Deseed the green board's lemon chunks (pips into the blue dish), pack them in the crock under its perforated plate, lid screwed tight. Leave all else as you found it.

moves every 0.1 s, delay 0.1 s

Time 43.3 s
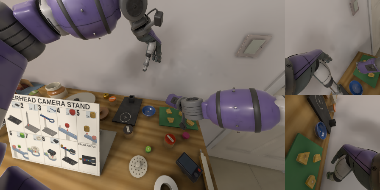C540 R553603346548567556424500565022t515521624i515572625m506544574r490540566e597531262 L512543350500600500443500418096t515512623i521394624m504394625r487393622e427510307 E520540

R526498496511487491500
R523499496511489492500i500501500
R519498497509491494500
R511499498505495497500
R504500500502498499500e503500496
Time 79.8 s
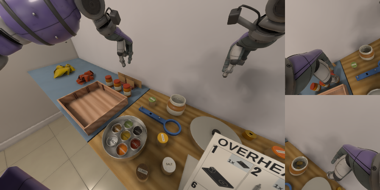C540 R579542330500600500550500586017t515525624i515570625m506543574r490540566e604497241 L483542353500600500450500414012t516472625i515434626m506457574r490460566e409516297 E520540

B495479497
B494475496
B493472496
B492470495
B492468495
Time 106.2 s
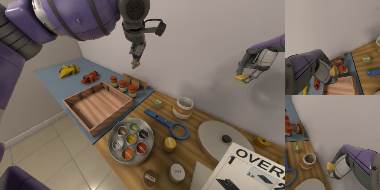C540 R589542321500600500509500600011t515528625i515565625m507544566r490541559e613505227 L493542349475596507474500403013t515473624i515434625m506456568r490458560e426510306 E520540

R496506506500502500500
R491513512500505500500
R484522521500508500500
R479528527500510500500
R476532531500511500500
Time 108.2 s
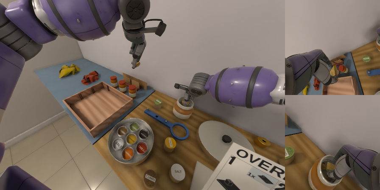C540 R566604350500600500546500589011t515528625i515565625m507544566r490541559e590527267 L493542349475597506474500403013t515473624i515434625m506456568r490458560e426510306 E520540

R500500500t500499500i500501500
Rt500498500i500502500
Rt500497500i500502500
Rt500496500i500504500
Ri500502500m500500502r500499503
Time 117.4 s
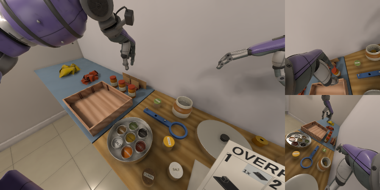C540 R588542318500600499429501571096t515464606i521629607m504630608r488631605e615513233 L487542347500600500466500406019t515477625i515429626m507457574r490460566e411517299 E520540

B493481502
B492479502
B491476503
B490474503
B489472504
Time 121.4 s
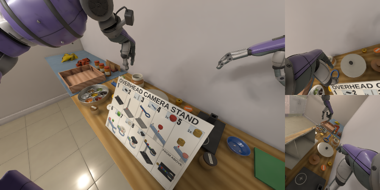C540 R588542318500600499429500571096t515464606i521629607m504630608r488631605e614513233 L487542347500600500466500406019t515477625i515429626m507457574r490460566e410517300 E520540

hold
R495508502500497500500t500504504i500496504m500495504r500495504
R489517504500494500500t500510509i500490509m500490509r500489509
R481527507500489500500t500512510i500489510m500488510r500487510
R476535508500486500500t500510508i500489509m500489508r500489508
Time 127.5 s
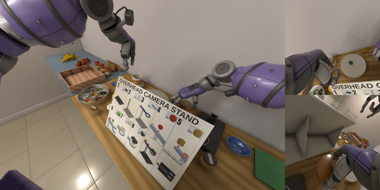C540 R556586330501600501403501523096t515488623i522603625m504603625r487599622e602531256 L487542347500600500466500406019t515477625i515429626m507457574r490460566e410518300 E520540

R527460491499517501500e519480474
R529460490500518501500e518478472
R532460488500520500500
R534458488500520500500t499552501i498474504
R536458488500519500500
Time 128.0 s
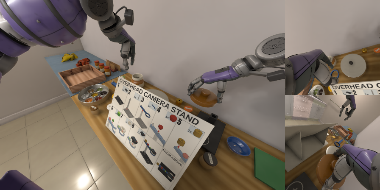C540 R571565324501600500416500554096t515488623i522603625m504603625r487599622e612520241 L487542347500600500466500406019t515477625i515429626m507457574r490460566e410518300 E520540

R536457488500519500500
R535459487500518500500e507483475
R532463488500517501500e505485479
R524472491499513500500e502488486
R516481495499509500500
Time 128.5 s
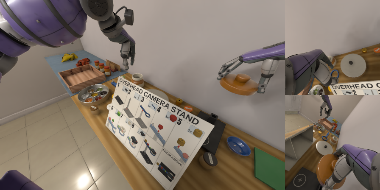C540 R589544318500600501439499579096t514488623i521603625m504603625r487599622e615513229 L487542347500600500466500406019t515477625i515429626m507457574r490460566e410517300 E520540

R509491498
hold
R500499500500500499500
R499500500
hold
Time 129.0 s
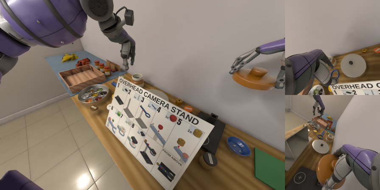C540 R593540317500600500443500582096t514489623i521603625m504603625r487599622e615512228 L487542347500600500466500406019t515477625i515429626m507457574r490460566e410517300 E520540

hold
B495496496
B487490489
B477483482
R502498496501500501500 B468477475
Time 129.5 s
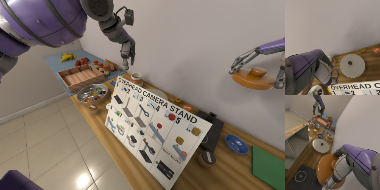C540 R593541317501600499443501582096t514489623i521603625m504603625r487599622e616511224 L487543347500600500466500406019t515477625i515429626m507457574r490460566e412517298 E520540

B462472470
Ri498475504r502492501 B458469467
R500500499 B457468466
B457469466
B460471468
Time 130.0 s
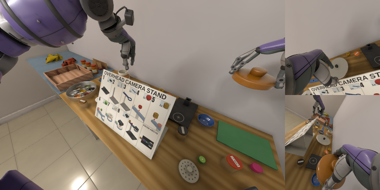C540 R593541317500600500443500582096t515488623i521603625m504603625r488599622e616512224 L487542347500600500466500406019t515477625i515429626m507457574r490460566e412517299 E520540

B464473471
B471478477
B480485484
B489492491
hold
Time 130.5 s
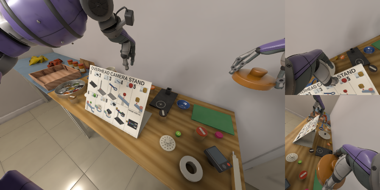C540 R593540317500600500443499582096t515488623i521603625m504603625r488599622e615512228 L487542347500600500466500406019t515477625i515429626m507457574r490460566e410518301 E520540

hold
hold
hold
hold
hold
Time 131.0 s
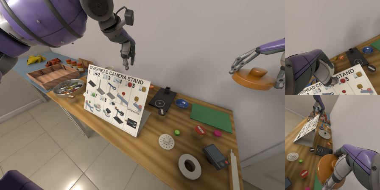C540 R593541317500600500443500582096t515488623i521603625m504603625r488599622e615512228 L487542347500600500466500406019t515477625i515429626m507457574r490460566e410517300 E520540

hold
L507502493500501500500t500499500i500501500
L516503484500502500500
L527505473500503500500
L534506466500504500500
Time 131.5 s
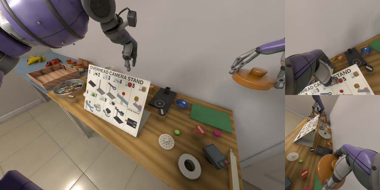C540 R593540317500600500443500582096t515488623i521603625m504603625r488599622e615512228 L492543342500600500464500407018t515476625i515430626m507457574r490460566e413517302 E520540

L539508462500505500500e523492511
L540509461500505500500e527491512
L539512460500505500500e531492512
Rt501552501i498476504m502480500r501492501 L538516462499505500500e533495512
L536523464499506500500
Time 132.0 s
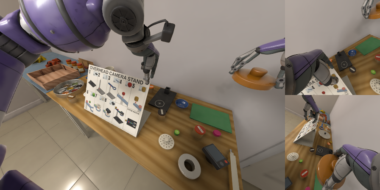C540 R593540317500600500443500582096t515488623i521603625m504603625r488599622e615512228 L512548322500600501456501410018t515476625i515430626m507457574r490460566e428513308 E520540

L534529466500506500500
L530537469500506499500
L525543474499506499500
Re500499500 L520548480499507500500e523522508
L515552485500507500500e519526506
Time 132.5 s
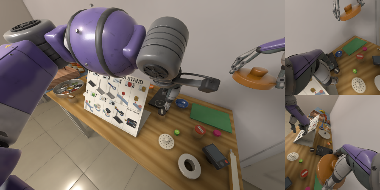C540 R593540317500600500443500582096t515489623i521604625m504603625r487599622e615512228 L528567306500600500446500416018t515476625i515430626m507457574r490460566e445520314 E520540

L509554491500506500500e510531505
L505556495500505499500e505534503
L502554498500504499500e502533501
L501550499500504500500e500530500
L500540500500504500500e498524499
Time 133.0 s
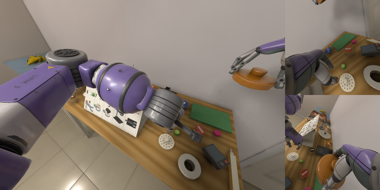C540 R593540317500600500443500582096t515489623i521604625m504603625r487599622e615512228 L532596302500600500438500421018t515476625i515430626m507457574r490460566e449537315 E520540

L500528500e498517499
L499514500
hold
L500500500
hold
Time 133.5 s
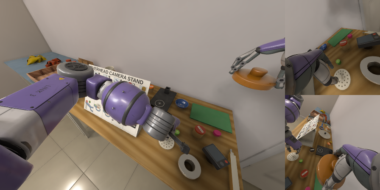C540 R593540317500600500443500582096t515489623i521604625m504603625r487599622e615512228 L532606302500600500436500423018t515476625i515430626m507457574r490460566e448542315 E520540

hold
Rt501551501i497477504m501480500r501491501
L500505500
L500514501
L500522501
L499526501500501500500
L499526500e501513498
L500522500
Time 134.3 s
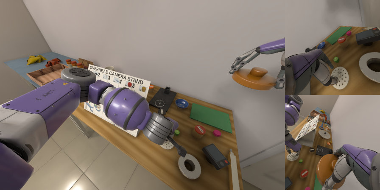C540 R593540317500600500443500582096t515489623i520604625m504603625r487599622e615512228 L531615302500600500435500424018t515476625i515430626m507457574r490460566e448548314 E520540

L500515500
hold
hold
hold
Lt500495500i500507500
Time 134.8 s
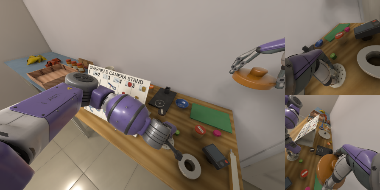C540 R593540317500600500443500582096t515489623i520604625m504603625r487599622e615512228 L532621302500600500435500424018t515476625i515430626m507457574r490460566e449551313 E520540

hold
Lt500495500i501508500
Rt499551501i499477504 Lt500495500i501508500
Lt500496500i501507500
Lt500496500i501508500
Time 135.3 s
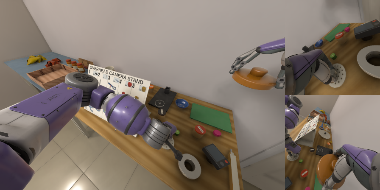C540 R593540317500600500443500582096t515489623i521604625m504603625r487599622e615512228 L532620302500600500435500424006t515470625i516440626m507457574r490460566e449550313 E520540

Lt500498499i501505498
Lt501492497i502509496m500500498r500500499
Lt501486495i502514494m500500497r500500497
Lt501484495i502514495
Lm500500497r500500497
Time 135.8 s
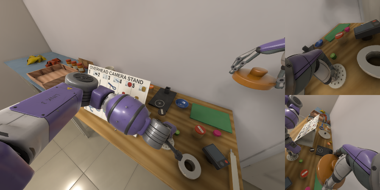C540 R593540317500600500443500582096t515489623i521604625m504603625r487599622e615512228 L532620302500600500435500424004t515468624i516443625m507457572r490460563e449550313 E520540

Lt502486496m500500497r500500497
Lm500500497
Lm500500497r500500497
hold
R503500497500501500500 L500496500m500500497r500499497
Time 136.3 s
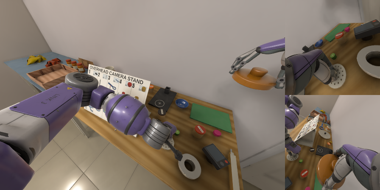C540 R593540317500600500443500582096t515489623i521604625m504603625r487599622e615512228 L532620302500600500435500424004t515468624i516443626m507456568r490460559e449550313 E520540

R509500491500502500500 L500487500
R515501486500504500500 L500478500m500500497r500499498
R519501483500505500500 L500473500
R520501482500505500500t498551501i498478504r502490502 L500467499m500499498r500499499e499478503
R520501482500505500500 L501458500500499500500e500471503
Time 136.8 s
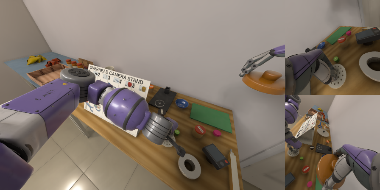C540 R600541310500600500449500586096t515489623i521604625m504603625r487599622e618514220 L532609302500600500435500424004t515468624i516443626m507456564r490458557e448544314 E520540

R519501482500505500500 L500453500500498500500e500469502
R520501482500505500500r501492501 L500449500e499468501
R518501483499505500500 L500449501500498501500e497468501
R517501485499504500500 L500446503e496466499
R511501490500503500500 L500448507500498500500e495470497
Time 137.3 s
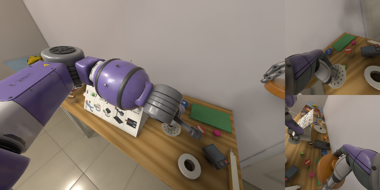C540 R610542301500600500457500590096t514489623i521604625m504603625r487599622e620517211 L531582303500600500438500422004t515468624i516443626m507455564r490458556e447527315 E520540

R505500495 L500449513e492471496
Re500500499 L499451520499498500500e491474495
L499456527e491478494
L499459533500498500500e492484495
L499464537e493488496
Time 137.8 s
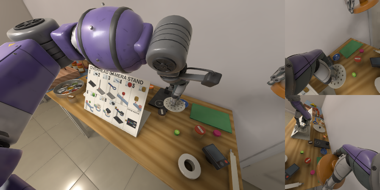C540 R611542299500600500458500591096t514489623i521604625m504603625r487599622e621518209 L531557314500600500440500420004t515468624i516443626m507455564r490458556e442514312 E520540

L498469541500498500500
L498473542
L499480536501499500500
Rt500550501i498479504m501479500 L500486526501499500500
L499492516t503486496m500500499r500499499
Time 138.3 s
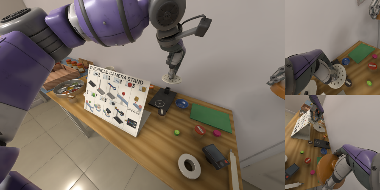C540 R611542299500600500458500591096t514489623i521604625m504603625r487599622e621518209 L531545334500600500442500418004t515468624i516443626m507455564r490458556e442512311 E520540

hold
hold
hold
R500496500e501506504 L501497500e503508503
R500489500500500499500e503515510 L501489499501500500500e509521507
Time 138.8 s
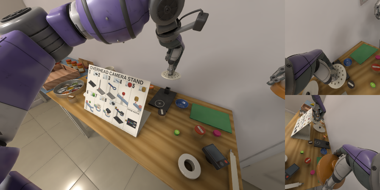C540 R611541300500600500458500591096t514489623i521604625m504603625r487600622e621519210 L530543335500600500442500418004t516468624i516443626m507455563r490457556e442513312 E520540

R500483500501500499500 L500482499e515527507
R500482500e499507511 L500482500e518525504
R500488500500500500500e497527524 L500491501e519526502
R501500500e496534525 L500499501e517526501
R502504501499500501500e497521514 L500503501499500501500e510517500
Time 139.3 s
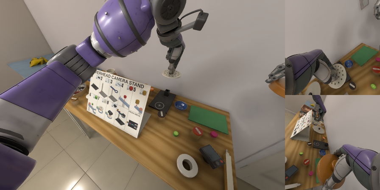C540 R612543302501600500458500591096t514489623i521604625m504603625r487600622e621535220 L531544338500600500442501418004t516468624i516443626m507455563r490457556e452534316 E520540

hold
R499497499500500500500
R499499499 L500500500
Rt501550501
B502503500
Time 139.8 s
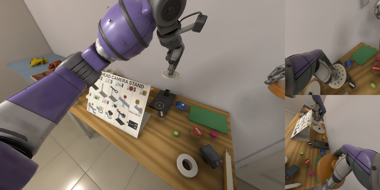C540 R612543302500600500458500591096t514489623i521604625m504603625r487600622e621537222 L531545338500600500442500418004t516468624i516443626m507455563r490457556e453536316 E520540

B504506501
B505511502
B507514502
B509518503
B511521503
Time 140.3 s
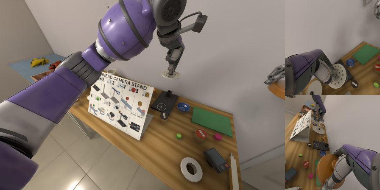C540 R612543302500600500458500591096t515489623i521604625m504603625r487599622e621537222 L531544338500600500442500418004t516468624i516443626m507455563r490457556e453536316 E520540

B513525504
B515528504
B516530505
B517532505
B518534505
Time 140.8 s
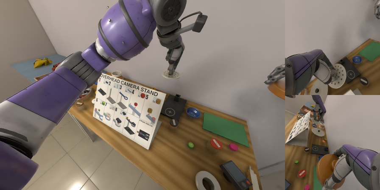C540 R612543302500600500458500591096t515489623i521604625m504603625r487599622e621537222 L531545338500600500442500418004t516468624i516443626m507455563r490457556e453536316 E520540

B519536505
B519539506
B520539506
B520540506
B520539506
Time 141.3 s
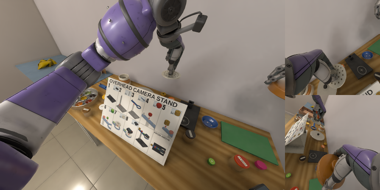C540 R612543302500600500458500591096t515489623i521604625m504603625r487599622e621537222 L531545338500600500442500418004t516468624i516443626m507455563r490457556e453536316 E520540

B520539506
B520538505
B520538505
Rt499550501i498479504 B519536506
B518534506
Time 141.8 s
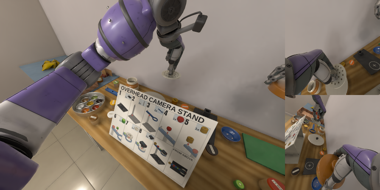C540 R612543302500600500458500591096t515489623i521604625m504603625r487600622e621537222 L531545338500600500442500418004t516468624i516443626m507455563r490457556e453536316 E520540

B516531505
B515529504
B514528504
B512524503
B511521503
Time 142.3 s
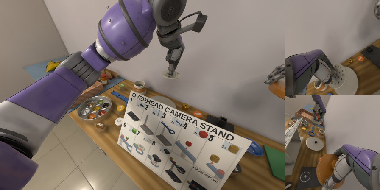C540 R612543302500600500458500591096t515489623i521604625m504603625r487600622e621537221 L531545338500600500442500418004t516468624i516443626m507455563r490457556e453536316 E520540

B509517503
B507513502
B505509501
B503506501
hold
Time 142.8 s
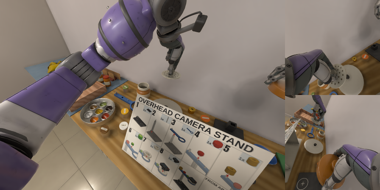C540 R612543302500600500458500591096t515489623i521604625m504603625r487600622e621537222 L531545338500600500442500418004t516468624i516443626m507455563r490457556e453536316 E520540

B501503500
B502506501
B504510502
B506514502
B507518502
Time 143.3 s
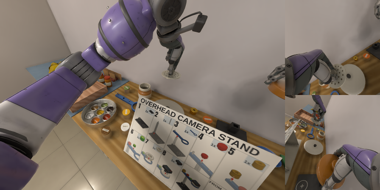C540 R612543302500600500458500591096t515489623i521604625m504603625r487600622e621537222 L531544338500600500442500418004t516468624i516443626m507455563r490457556e453536316 E520540

Rt498549501i499480504m501478500 B508521503
B509524504
B511527504
B512531505
B512533505
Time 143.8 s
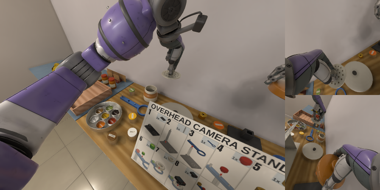C540 R612543302500600500458500591096t514489623i521604625m504603625r487600622e620537222 L531544338500600500442500418004t516468624i516443626m507455563r490457556e453536316 E520540

B513534505
B514536505
B514537506
B514538506
B515539506
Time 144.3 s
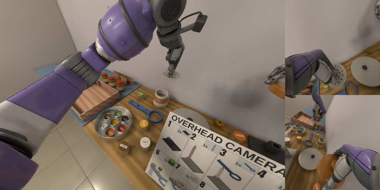C540 R612543302500600500458500591096t514489623i521604625m504603625r487600622e621537222 L531545338500600500442500418004t516468624i516443626m507455563r490457556e453536316 E520540

B515539506
B515540506
B514539506
B514538506
B514536505
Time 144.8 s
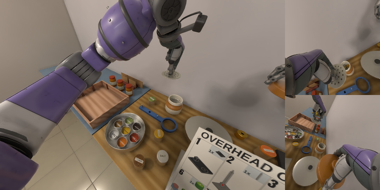C540 R612543302500600500458500591096t514489623i521604625m504603625r487600622e621537221 L531545338500600500442500418004t516468624i516443626m507455563r490457556e453536316 E520540

B514535505
B513533505
Rt500549502m500478500r501491501 B511530505
B510528504
B509525503
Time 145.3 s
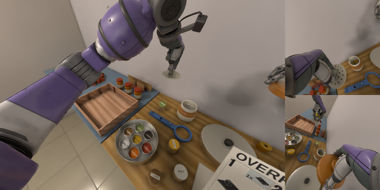C540 R612543302500600500458500591096t514489623i521604625m504603625r487599622e621537222 L531545338500600500442500418004t516468624i516443626m507455563r490457556e453536316 E520540

B508522503
B507519503
B506514503
B505511502
B503507501
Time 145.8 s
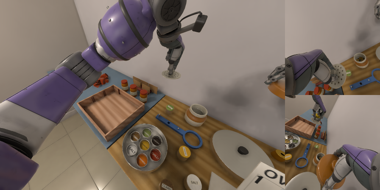C540 R612543302500600500458500591096t514488623i521604625m503603625r487599622e621537222 L531545338500600500442500418004t516468624i516443626m507455563r490457556e453536316 E520540

hold
hold
hold
hold
hold
